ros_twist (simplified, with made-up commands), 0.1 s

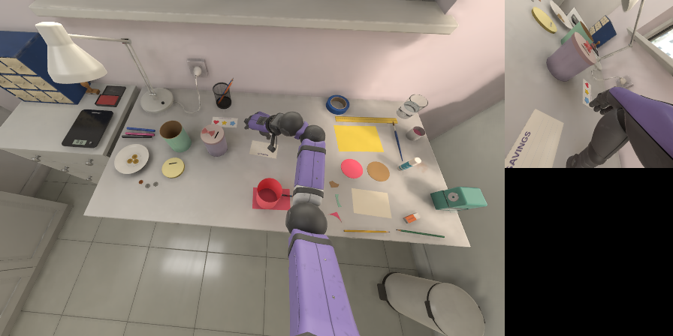R 648 -217 76, 26 -15 -95, 78 62 11, 93, tips 15 -7 123, 21 101 120, 4 102 123, -13 104 119, -28 97 101. Base. Camera 254 -23 694, 36 -16 -92, -40 -92 0

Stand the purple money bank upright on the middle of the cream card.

twist: {linear: {x: 0.027, y: 0.115, z: 0.116}, angular: {x: 0.46, y: 0.15, z: -0.52}}
gripper: {position: 0.093}
thumb: {thumb_x: 0.000, thumb_y: 0.000, thumb_z: 0.000}
index: {index_x: 0.000, index_y: 0.000, index_z: 0.000}
middle: {middle_x: 0.000, middle_y: 0.000, middle_z: 0.000}
ring: {ring_x: 0.000, ring_y: 0.000, ring_z: 0.000}
little: {little_x: 0.000, little_y: 0.000, little_z: 0.000}
cmd_vel: {linear: {x: 0.000, y: 0.000}, angular: {z: 0.00}}
